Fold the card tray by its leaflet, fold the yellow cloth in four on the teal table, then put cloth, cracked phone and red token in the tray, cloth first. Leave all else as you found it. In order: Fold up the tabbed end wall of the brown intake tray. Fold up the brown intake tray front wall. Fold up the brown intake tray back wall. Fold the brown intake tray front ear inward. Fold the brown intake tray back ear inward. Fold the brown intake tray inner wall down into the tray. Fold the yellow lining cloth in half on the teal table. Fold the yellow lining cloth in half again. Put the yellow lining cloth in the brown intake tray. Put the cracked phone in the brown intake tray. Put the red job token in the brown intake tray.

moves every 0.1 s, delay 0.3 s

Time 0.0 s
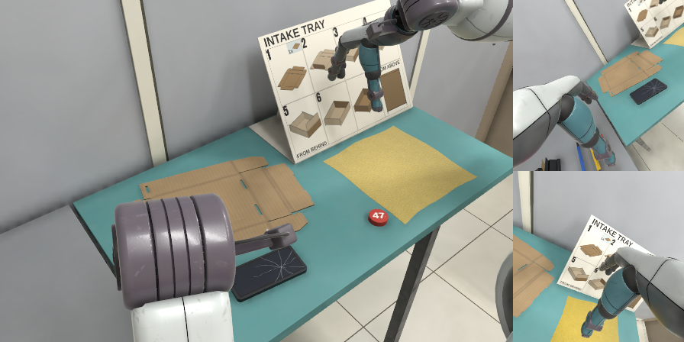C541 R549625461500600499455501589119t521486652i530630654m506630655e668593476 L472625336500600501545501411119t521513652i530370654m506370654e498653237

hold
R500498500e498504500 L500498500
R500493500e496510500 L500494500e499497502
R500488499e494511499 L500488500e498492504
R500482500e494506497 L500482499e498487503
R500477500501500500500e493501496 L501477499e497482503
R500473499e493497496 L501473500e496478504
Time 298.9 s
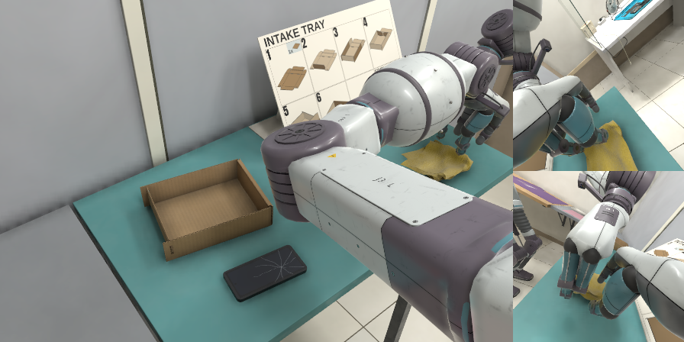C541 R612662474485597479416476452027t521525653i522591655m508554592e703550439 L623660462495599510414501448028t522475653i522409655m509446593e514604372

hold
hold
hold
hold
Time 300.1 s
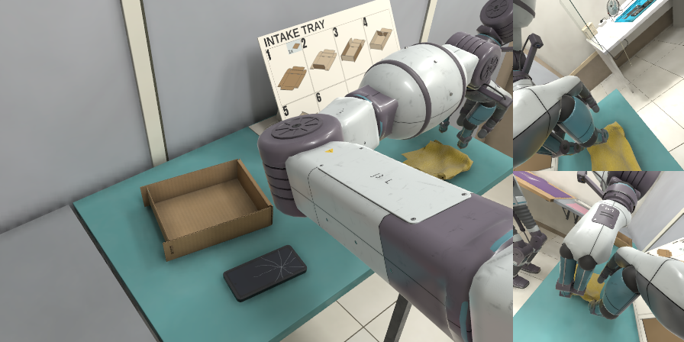C541 R612656475494599484414487450027t521525653i522591655m508554592e704546438 L623655461495599509414501448028t522475653i522409655m509446593e513602372

R510495505
R510494505501501499500
R511494505
R512495505501501499500e509499493
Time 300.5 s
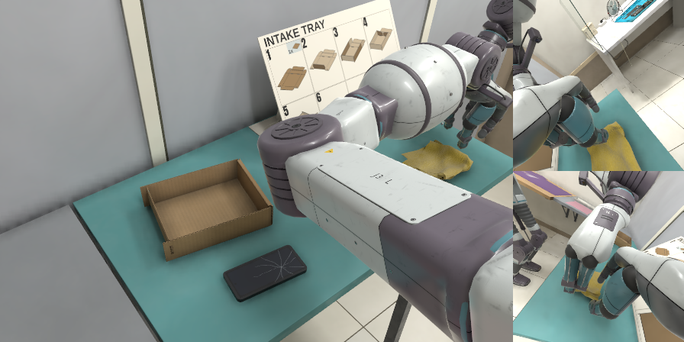C541 R615654476495599486414489451027t521525653i522591655m508554592e707546436 L623655461495599509414501448028t522475653i522409655m509446593e513602372

R513495505501502499500e509499493
R514494505e510503493
R514495504500501498500e511505492
R514495504501502498500e510504492
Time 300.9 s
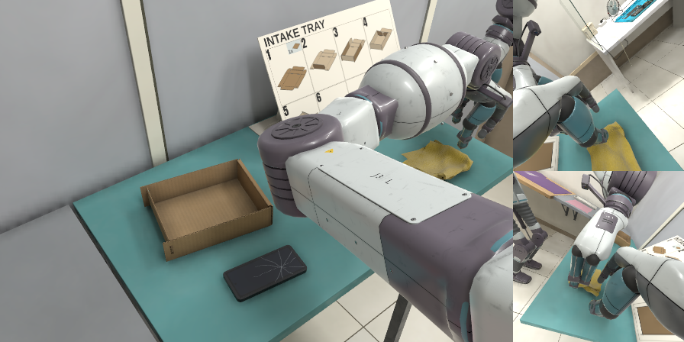C541 R620652478496599487413490452027t521525653i522591655m508554592e711547433 L623655461495599509414501448028t522475653i522409655m509446593e513602372

R513496504e511507492
R513497504500502499500e510510492
R513497503500502499500e509509492
R512499502e510510492
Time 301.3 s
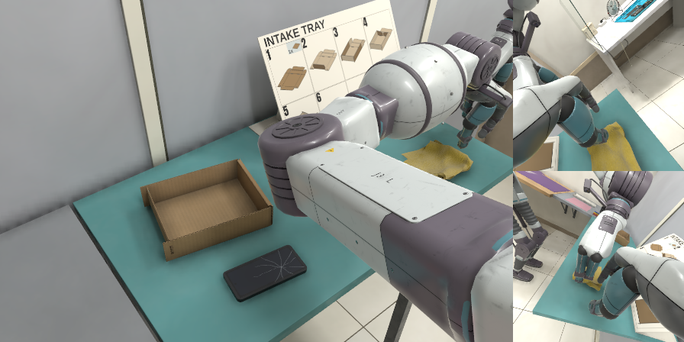C541 R626650480497599489411492454027t521525653i522591655m508554592e716549430 L623655461495599509414501448028t522475653i522409655m509446593e513602372

R510499502500501499500e508512493
R509501501500502499500e508513494
R508502500500502499500e508514494
R506503500500501499500e506515495
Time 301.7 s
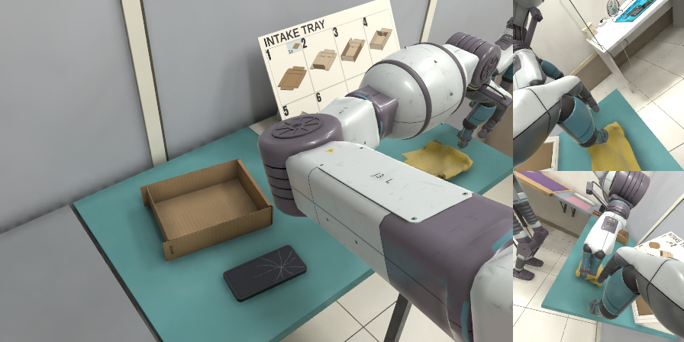C541 R631649481498599489411493456027t521525653i522591655m508554592e721553426 L623655461495599509414501448028t522475653i522409655m509446593e513602372

R504503500499501499500e504516496
R501504499e504517495
R499504499e502518497 Le499497501
R497504499499500499500e500519498
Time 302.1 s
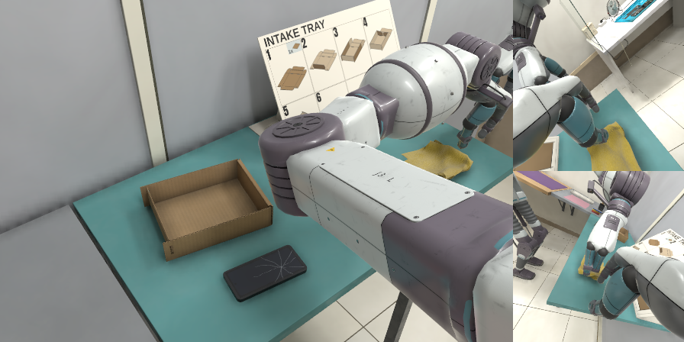C541 R635650482499599489409494458027t521525653i522591655m508554592e724559423 L623655461495599509414501448028t522475653i522409655m509446593e514601372

R495505499e498521500
R492509497e497527500
R489506499e496523501
R489506499499499499500e494522502
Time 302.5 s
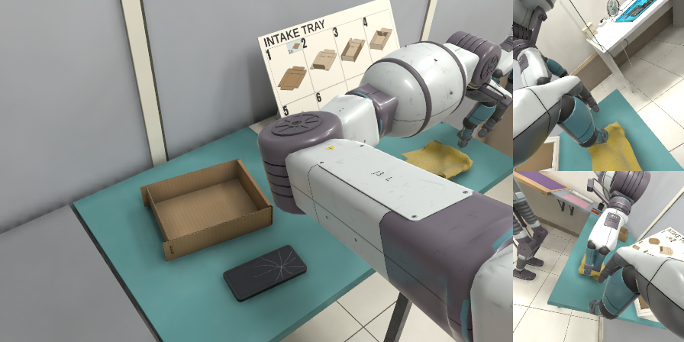C541 R635650482499599488409494459027t521525653i522591655m508554592e725565422 L623655461495599510414501448028t522475653i522409655m509446593e513601372

R488505499e493519503
R486503500e492516504
R486504499500499499500e491516505
R485502500500498499500e490515506
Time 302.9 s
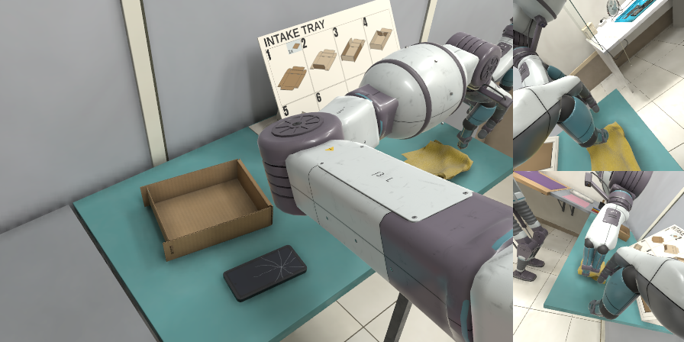C541 R630653481500599486410494458027t521525653i522591655m508554592e724576422 L623655461495599509414501448028t522475653i522409655m509446593e513601372

R484501500500498500500e489513507
R483500500500498500500e489513506
R483500500500498499500e488512506
R483500500501498499500e488511507
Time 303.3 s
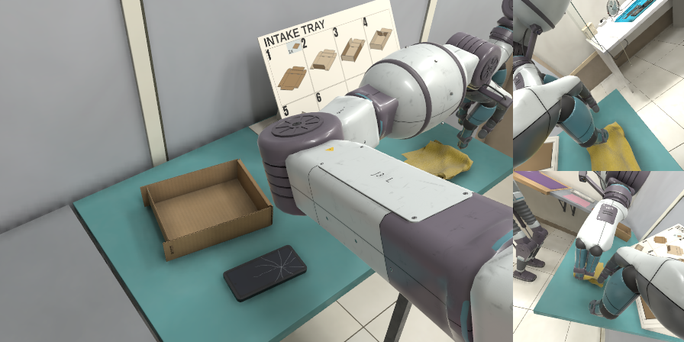C541 R624655481502599486410495456027t521525653i522591655m508554592e720583424 L623655461495599509414501448028t522475653i522409655m509446593e513601372

R483499501501498499500e488509507
R484499501501498499500e488509507
R484497501501498499500e488507507
R485498500501498499500e489506506
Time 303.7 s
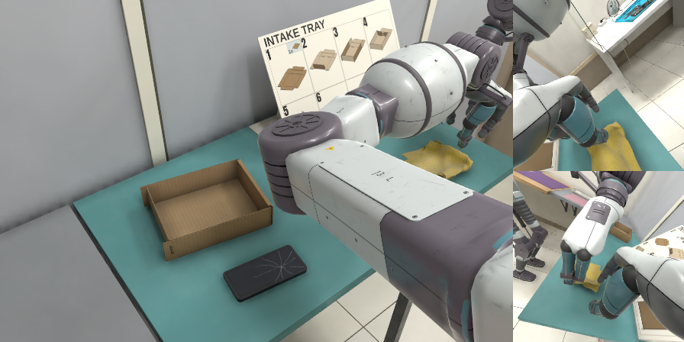C541 R616654481503599487412496453027t521525653i522591655m508554592e715588427 L623655461495599509414501448028t522475653i522409655m509446593e513601372

R486497501e490505506
R488497501501499499500e491504505
R489498501501498499500e491504505
R489497501e492502505
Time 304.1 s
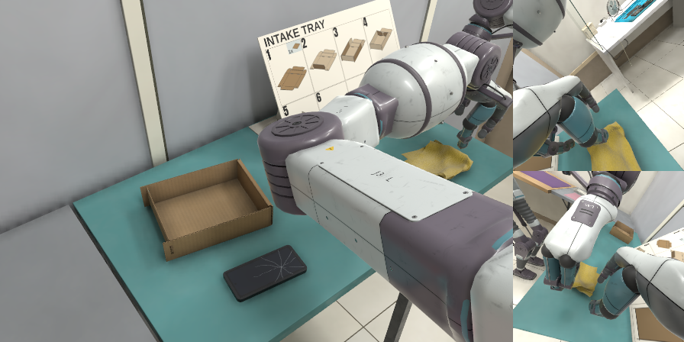C541 R610654481505599488413498450027t521525653i522591655m508554592e710591430 L623655461495599509414501448028t522475653i522409655m509446593e513601372

R491498500501499499500
R493498500
R494498500
R496499500500499500500
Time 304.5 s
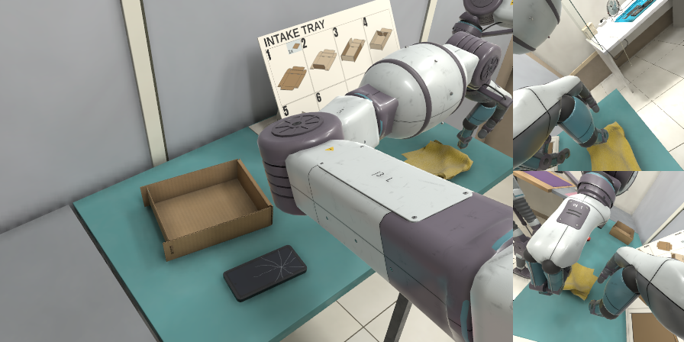C541 R606653482506599489414499449027t521525653i522591655m508554592e706593432 L623655461495599509414501448028t522475653i522409655m509446593e513601372

R498499500
hold
hold
R502509496t500498500i499502500 L497509500t500502500i500498500
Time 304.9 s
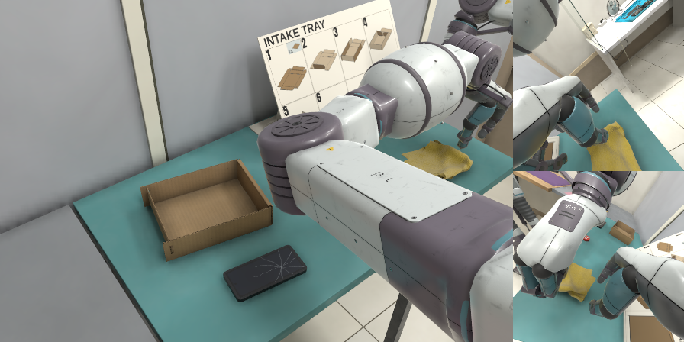C541 R603652482507599490415501448027t521525653i522591655m508554592e704594433 L623655461495599509414501448028t522475653i522409655m509446593e513601372

R503518493 L495519500
R505523491501500500500 L495524500
R505522491 L496522500
R505522490 L496521500
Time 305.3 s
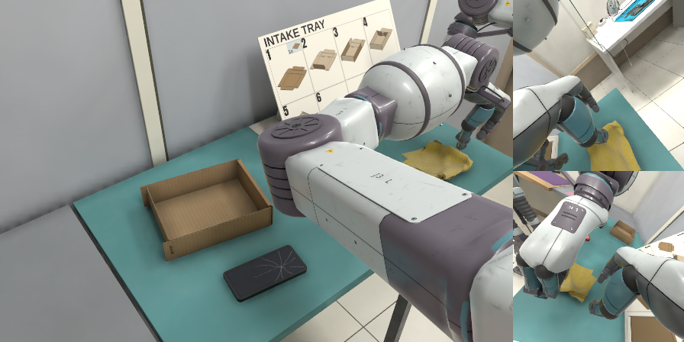C541 R603654481507599490415501448028t521524653i522592655m508554592e704594433 L622657461495599509414501448029t521476653i522408655m509446593e513602372

R505521490501500501500 L496519500e500506497
R504521492 L498516500
R504520493 L499512500
R502518495 L500508499
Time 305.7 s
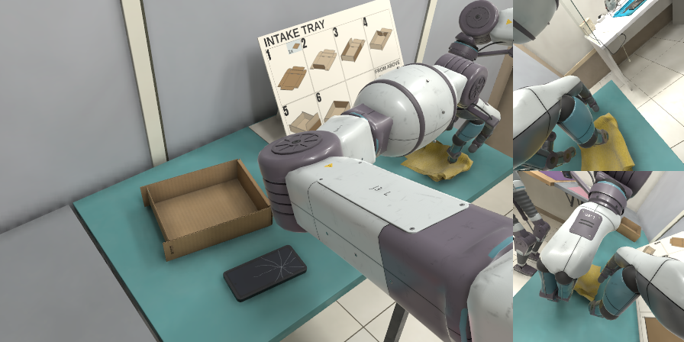C541 R605664477507599491415501448030t521523653i522592655m508554592e707595431 L620667462495599509414501448030t521477653i522407655m509445593e513607370

R501513499
R500507501
hold
R501506501i500502500 Lt502501500
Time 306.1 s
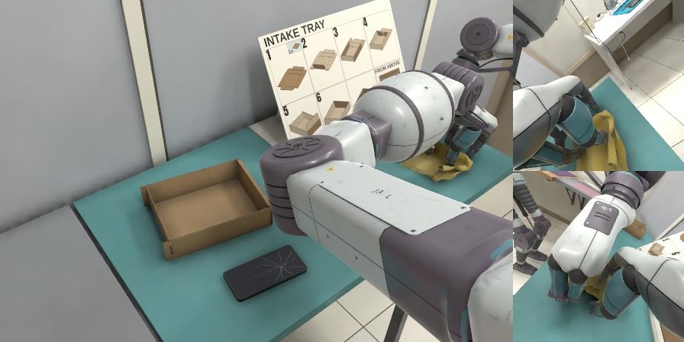C541 R606671474506599492415501448029t521523653i522592654m508554592e709596429 L620670461495599510414501448030t520477653i522407655m509445593e514608369

hold
Rt500502500i500500501 Lt502498500i500501500
Rt500505501i500497501 Lt501495500i500505500
hold
Rt500504500i500495500
Rt500505500i500494500 Lt502496500i501506500
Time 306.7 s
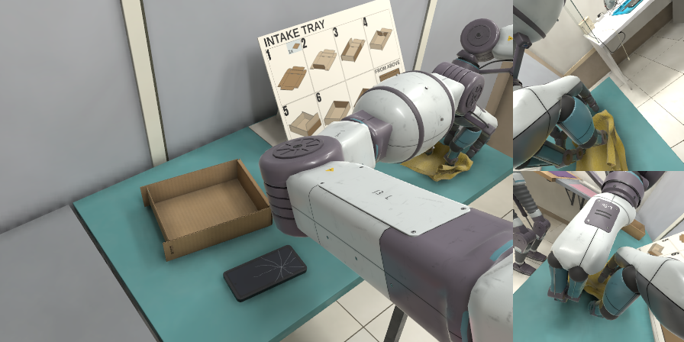C541 R606671474505599491415500448029t521523653i522592654m508554592e709596429 L620670461495599510414501448030t520477653i522407655m509445593e514608369

Rt500505500
Rt500504500i500499500 Lt501496500i501506500
Rt500505500 Lt501496500i501506500
Rt500505500 Lt501496500i501507500
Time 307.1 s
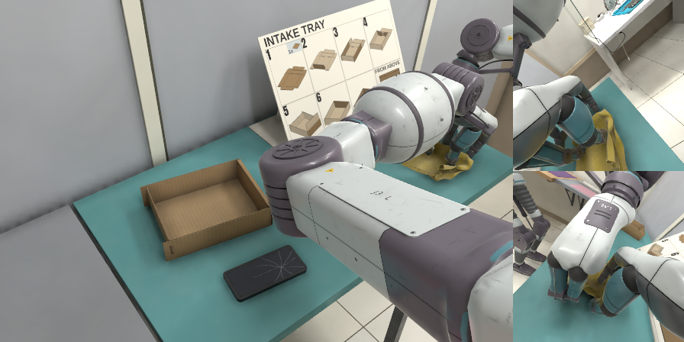C541 R606671474505599491415500448022t522529653i522589655m508554592e709596429 L620670461495599510414501448027t520474653i522409655m509445593e513609369

Lt501496500i501507499
Rt500504500 L499506501t501496500i501508499
Rt500504500 Lt501495500i501508499
Rt500504500
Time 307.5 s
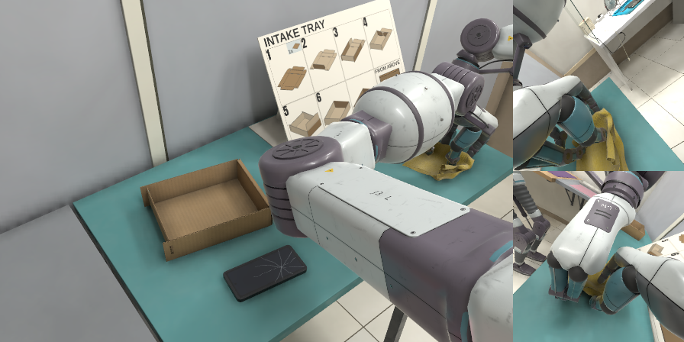C541 R606671474505599491415500448016t522535653i522590655m508554592e709596429 L620670461496599510414501448023t520471653i522412655m509445593e513609369

Rt499504500 Lt501495500i500504500
Rt499504500 Lt501495500i500504500
Rt500504500 Lt501495500i501505500
Rt500505500 Lt501494500i501506500
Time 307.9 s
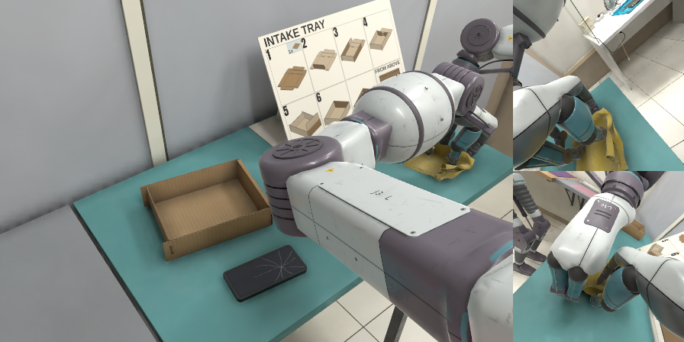C541 R606671474505600491415500448012t522540654i522589655m508554592e709596429 L620670461495599510414501448017t520469653i523419655m509445593e514608369

Rt500505500 Lt501494500i501506500
Rt500505500 Lt501494500i501507500
Rt500505500 Lt501493499i501508499
Rt500505500 Lt501494499i502509499
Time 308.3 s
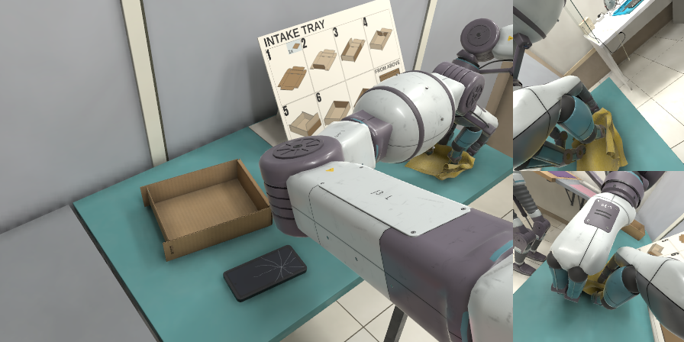C541 R606671474505600491415500448008t521544654i522590655m508554592e709596429 L620670461495599510414501448013t520466654i523420655m509445593e514608369

Rt500505500 Lt500495500i501510499
Rt500502499i500498500 Lt500496500i501509499
Rt500507497i501492499m500500499 Lt500496500i501511498
Rt501512495i502486497m501500496 Lt501495500i502511498
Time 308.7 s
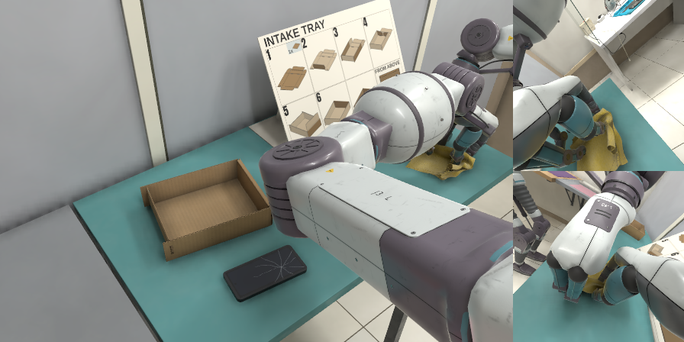C541 R606671474505599491415500448002t522549654i522590655m508554592e709596429 L621669461496599510414502448004t521459653i523424656m509445593e514609369

Rt501515494i502483496 Lt501495500i502509498
Rm500500496 Lt500495500i501509498
Rm500500496 Lt501498499i501506498
Rm500500496 Lt501492497i502512496m500500498
